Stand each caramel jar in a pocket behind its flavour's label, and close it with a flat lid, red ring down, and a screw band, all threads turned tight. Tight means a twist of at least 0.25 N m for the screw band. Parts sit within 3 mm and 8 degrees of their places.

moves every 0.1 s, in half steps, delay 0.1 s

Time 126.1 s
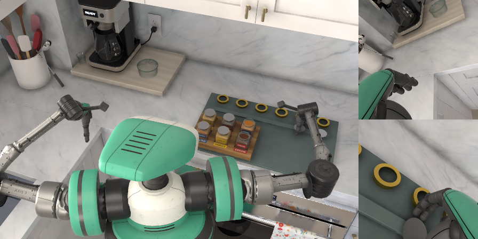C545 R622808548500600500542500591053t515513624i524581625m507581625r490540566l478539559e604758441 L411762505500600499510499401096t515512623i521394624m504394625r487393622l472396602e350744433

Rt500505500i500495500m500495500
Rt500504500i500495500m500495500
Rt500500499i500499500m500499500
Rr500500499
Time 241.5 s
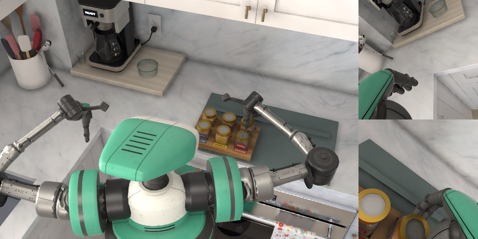C545 R565791542498600500547500588048t514516624i523579626m506579625r490543556l478542551e603748446 L411761505500600499510499401096t515512623i521394624m504394625r487393622l472396602e350744433

R499506498495612498500i499494499m500495499
R499506498495612498500t504509499
R500504500495612498500l500501500
R500504500496612500500t503511499m500494499e431472586
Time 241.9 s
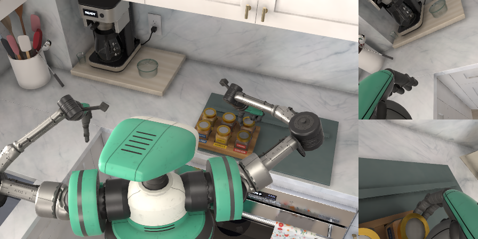C545 R565791542499600501596501528048t516516624i523580625m506579625r490543556l478541551e592727463 L411762505500600499510499401096t515512623i521394624m504394625r487393622l472396602e350744433

R499502503496610500500t502511499i500493499
R498502501496580500500
R498502501497538499500
hold
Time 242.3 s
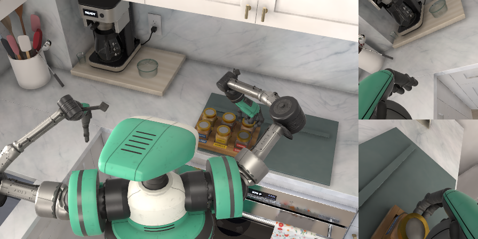C545 R564792542499600501593501465048t516516624i524579625m506579625r490543556l478542551e579723477 L411762505500600499510499401096t515512623i521394624m504394625r487393622l472396602e350744433

hold
R500500500498496501500t501509499i499494500m500495499
R499500503498494501500t500504500i500497500m500498500
Rt499500500i500501500m500501500
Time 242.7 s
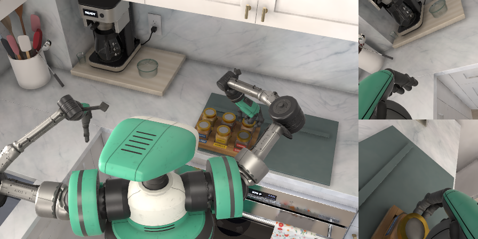C545 R564792542499600501593501464048t516516624i524580625m506579625r490543556l478542551e579723478 L411762505500600499510499401096t515512623i521394624m504394625r487393622l472396602e350744433

R500500500t500499500m500501500
R502498499499498498500t500498500i500501500m500502500
R504496500499494498500t500497500i500502500m500502500
R503496501499478498500t500496500i500504500m500504500
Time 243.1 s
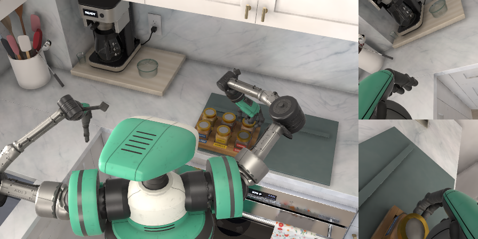C545 R565791542500600500594500466052t515514624i524581625m506581625r490543556l478542551e579723477 L411762505500600499510499401096t515512623i521394624m504394625r487393622l472396602e350744433

R502498499500458500500t500495500i500503500r500499502l501498502
R499498498501428502500r500498507l500499503
R498498501501402502500m500501500r500498506l500498505e558522436
R497498499503390501500r500499503l500499503
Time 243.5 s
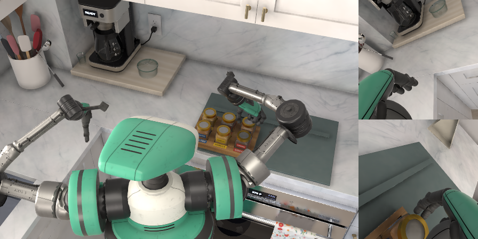C545 R565791542499600500600501505060t515509624i524584625m506584625r490541561l478541554e583723472 L411762505500600499510499400096t515512623i521394624m504394625r487393622l472396602e350744433

R497500499503388501500r500500502
R496498501504388500500r500500502l500500502
R496498501504388500500
R496498501504390500500r500500502
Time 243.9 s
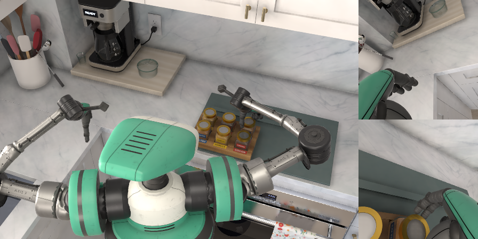C545 R565791542500600500566501575061t515509624i524584625m506584625r490540564l478540557e598734456 L411762505500600499510499400096t515512623i521394624m504394625r487393622l472396602e350744433

R498498501503390501500r500500502l501500502
R501500502503390501500
R503500501503390501500
R503500501503392501500l500499501
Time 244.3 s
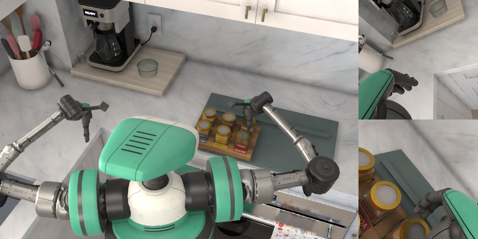C545 R565791542500600499492501600061t515509624i524584625m506584625r490540566l479540559e603755443 L411762505500600499510499401096t515512623i521394624m504394625r487393622l472396602e350744433

R503500501503392501500
R504502500501394502500
R506500500501396502500e484404556
R506498500501396502500
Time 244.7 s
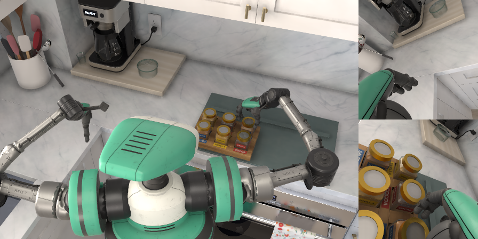C545 R565791542501600500424501565061t515509624i524584625m506584625r490540566l479539560e603749446 L411762505500600499510499401096t515512623i521394624m504394625r487393622l472396602e350744433

R502500499501392502500
R501496502501388502500
R498498501498388501500
R498500501498388501500
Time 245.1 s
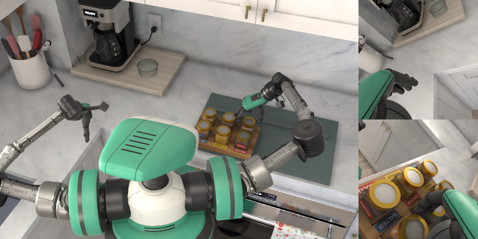C545 R565791542500600501400500492061t515509624i524584625m506584625r490540566l479539560e594734463 L411762505500600499510499401096t515512623i521394624m504394625r487393622l472396602e350744433

R498500501498392501500t500502500i500498500m500498500
R498500501498424501500t500505500i500495500m500495500
R497500499498466501500t500505500i500495500
Rt500505500i500495500m500495500
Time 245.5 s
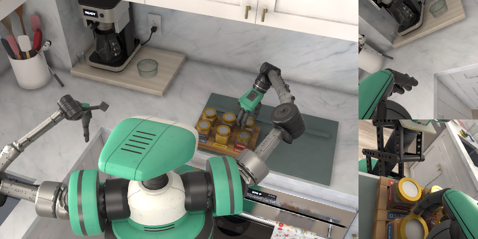C545 R564791542499600500425500434055t515512624i524581625m506581625r490540566l479539560e582732479 L411762506500600499510499401096t515512623i521394624m504394625r487393622l472396602e350744433

Rt500502500i500499500m500499500
Rt500510499i500496500m500496499r500500498l500501498
R500500500499502498500t501520497i499491499m500492498r500500497l501500497
R500500500499522498500t502524495i499489498m500489497l501500497
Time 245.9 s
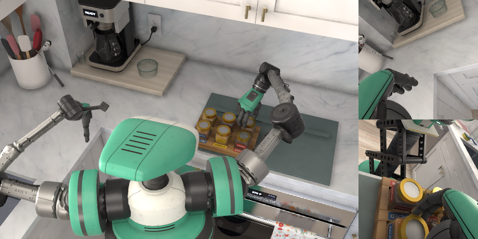C545 R564791542499600500425499434049t515514624i524578625m506578625r490540565l478539559e581732480 L411762505500600499510499401096t515512623i521394624m504394625r487393622l472396602e350744433

R500498500500550500500t502519497i499491499m500491498r500500497l501501497
R499500498500578500500t502518497i499491499r500500497l501500497
R499500498500598500500t501514498i499492499m500492499l500500498
R498500501500610500500t501512499i499494499m500494499r500500497l500500498
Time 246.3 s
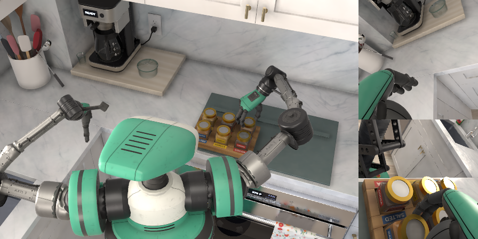C545 R565792542501600500405500469047t515515624i524577625m506578625r491540561l479539555e587733474 L411762505500600499510499400096t515512623i521394624m504394625r487393622l472396602e350744433

R498500501500612500500t501510499i499495499m500495499l500500498
R498500501501608502500t501509499r499500497l500501498
R496500500501604502500t501508500i500496500r499501498l500501498
R494500500501602502500m500496499
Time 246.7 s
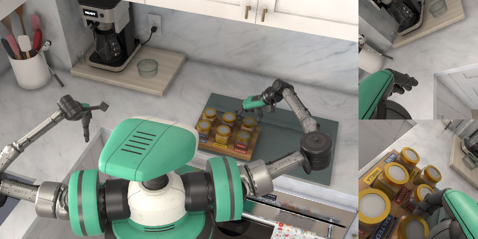C545 R565792542500600499411501546048t514514624i524577625m506578625r490540558l479540553e599739454 L411762505500600499510499400096t515512623i521394624m504394625r487393622l472396602e350744433

R493498503500600500500t502509499m500496500r500502499l500501499
R494498502500602500500t504510499i499498500m500497500
R498498501500604500500
R499500498498608501500
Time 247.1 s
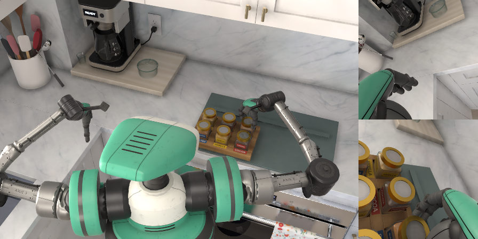C545 R565792542500600500465500594048t513514624i524576626m506577625r490542557l478541551e603757443 L411762505500600499510499401096t515512623i521394624m504394625r487393622l472396602e350744433

R499502498496610500500t504508499l500500501
R501504497496612500500m500497499r500500501
R503504497495614498500t503506500e476366563
R505504496495614498500r500500501l501500501
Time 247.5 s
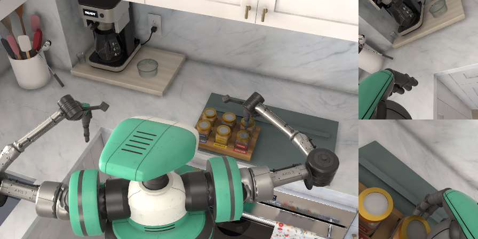C545 R565792542498600501542500591048t515515624i523577626m506579625r490542558l478541552e603749446 L411762505500600499510499401096t515512623i521394624m504394625r487393622l472396602e350744433

R503506497495614498500t502507499m500495499
R503504497495616498500i500496499m500494499
R503504497495616498500t501507499r500500499
R501502497495608498500t501513499i499493499m499492499e431470586
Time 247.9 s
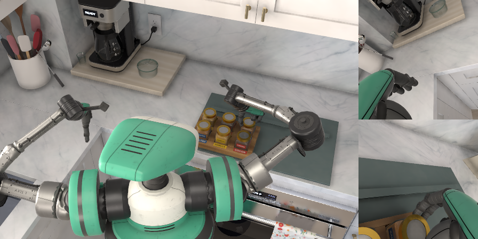C545 R565792542499600502595500531048t516515624i524578625m506579625r490542558l479541553e591726462 L411762505500600499510499401096t515512623i521394624m504394625r487393622l472396602e350744433

R499502498495594498500t501524495i499488498m499487497r499500500
R499502498496578500500t502533491i498483497m499483495l500500499
R500502496496562501500t502531492i498484497r500501499
R500500496498548501500t505528493i498485498m500484496r500501498
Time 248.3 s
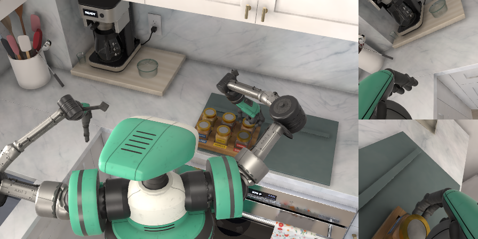C545 R565792543500600501595500469045t512517624i525576625m506578625r489542558l478541553e579721476 L411762506500600499510499401096t515512623i521394624m504394625r487393622l472396602e350744433

R500500496498536501500t509526494i497487498m500485496l500500499
R500500494498524501500t512523495i497489498m500488497
R498500494498514501500t514519497i496492499m499489498l500501499
Rt515516498i496493499m499491498
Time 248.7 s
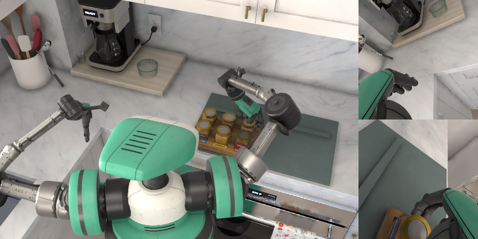C545 R565792542500600500586500449046t509517624i526576625m507578625r490543556l478541551e576722480 L411762506500600499510499401096t515512623i521394624m504394625r487393622l472396602e350744433

Rt513515498
R502500499
Rt510517497
Rt510521496i498489498m499490498
R503500501500512500500t510522496
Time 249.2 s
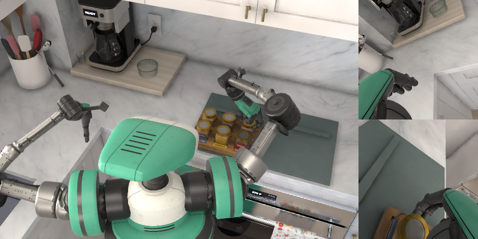C545 R565792542500600500586500449047t513516624i524577625m507577625r490543556l478542551e576722480 L411762505500600499510499401096t515512623i521394624m504394625r487393622l472396602e350744433

R503500501500526500500i498488498
R501500502500524500500t511523496
Rt512522496
hold
